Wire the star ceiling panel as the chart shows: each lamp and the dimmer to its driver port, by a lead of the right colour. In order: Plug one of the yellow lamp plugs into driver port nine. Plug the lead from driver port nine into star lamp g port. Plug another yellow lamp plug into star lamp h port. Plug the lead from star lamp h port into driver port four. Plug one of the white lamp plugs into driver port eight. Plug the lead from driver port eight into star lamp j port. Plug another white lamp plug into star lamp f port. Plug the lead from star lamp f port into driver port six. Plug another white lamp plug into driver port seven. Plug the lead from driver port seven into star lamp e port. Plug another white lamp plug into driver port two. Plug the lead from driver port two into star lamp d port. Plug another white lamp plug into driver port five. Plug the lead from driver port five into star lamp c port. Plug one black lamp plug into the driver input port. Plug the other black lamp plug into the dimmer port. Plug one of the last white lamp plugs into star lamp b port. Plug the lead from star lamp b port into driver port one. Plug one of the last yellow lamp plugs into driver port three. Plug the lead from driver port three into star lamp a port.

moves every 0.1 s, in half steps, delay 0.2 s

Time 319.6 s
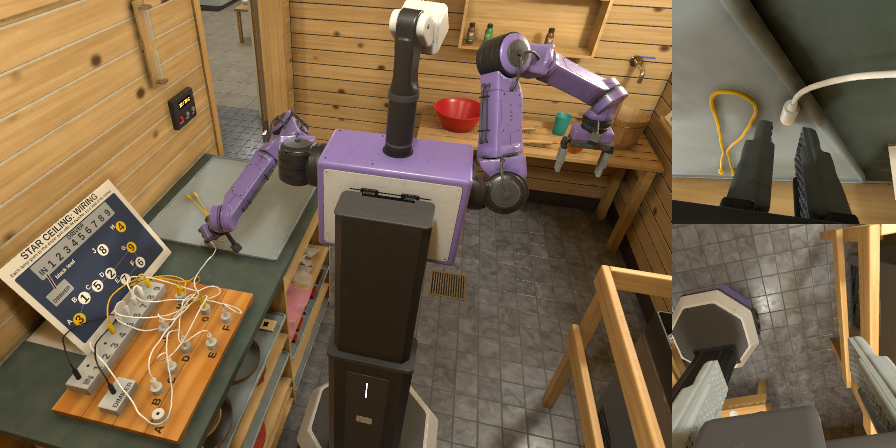C537 R670662529500600500597500476094e594577510 L399740549458575552423500437020e468656576

L516510512
L523504517
L525502518
L517502514
L507502508
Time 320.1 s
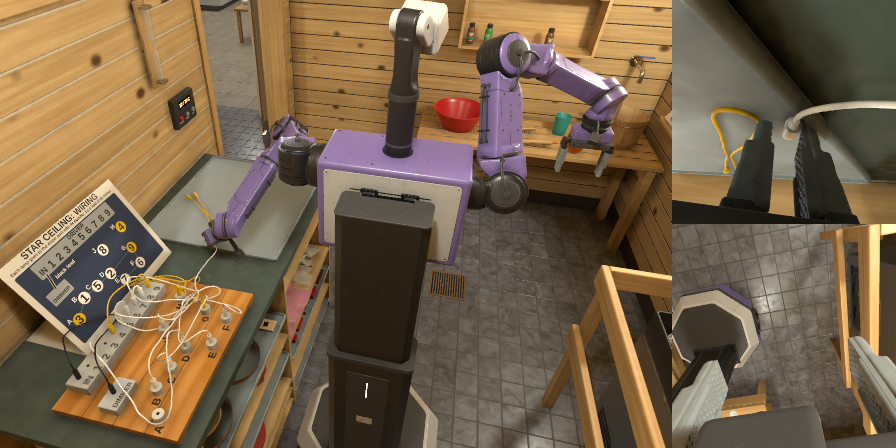C537 R670662529500600500597500476094e594577510 L401743550457573553422500437020e469656576

L500506502
L498508498
L498510498
L498510498
hold
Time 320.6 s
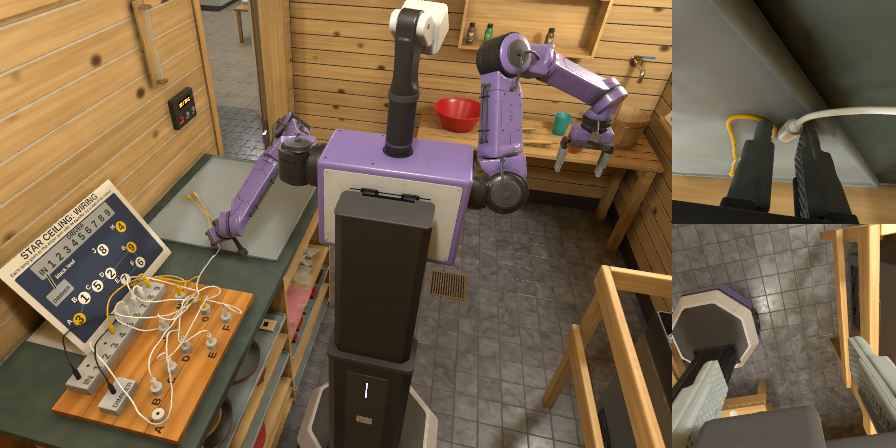C537 R670662529500600500597500476094e594577510 L403744552457573553422500437020e470656576

hold
hold
L500502500498500500480
hold
hold
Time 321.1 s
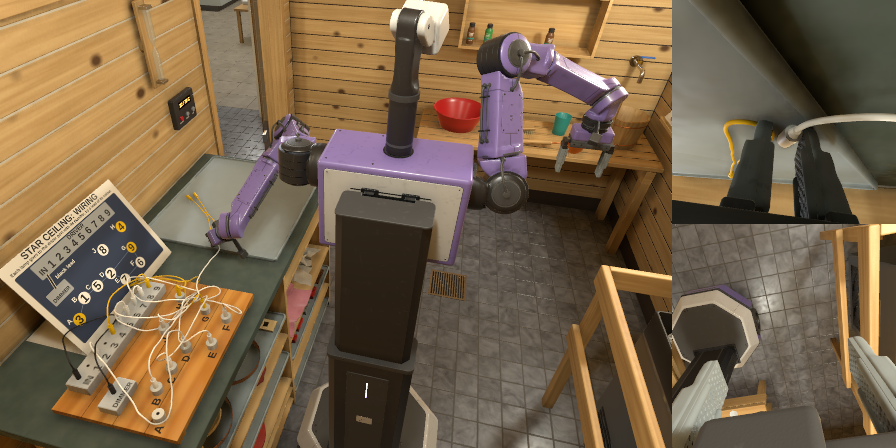C537 R671662529500600500597500476094e594577510 L403745552457573553422500437020e469656576

L500502500500500500500
hold
hold
hold
L500482500
L499456496498502500500
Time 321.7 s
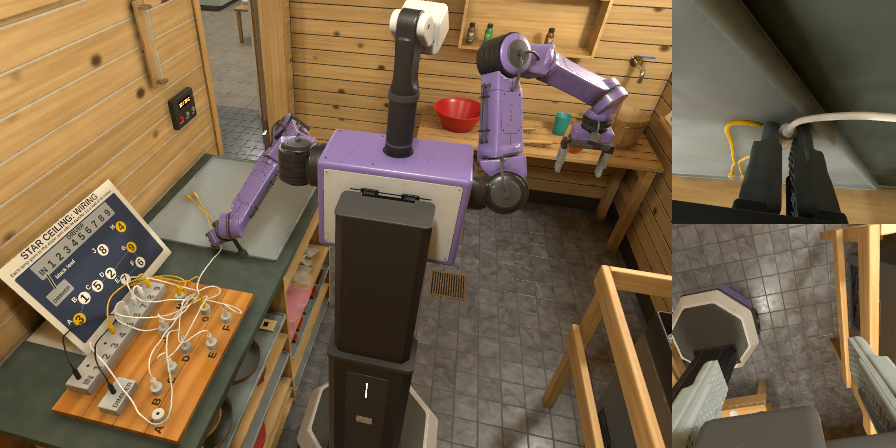C537 R670662529500600500597500476094e594577510 L403745552457573553422500437011e469656576

L491422474488510499500
L484398443475520501500
L477390411463534500500
L470394387455542500500
L465406371449550499500
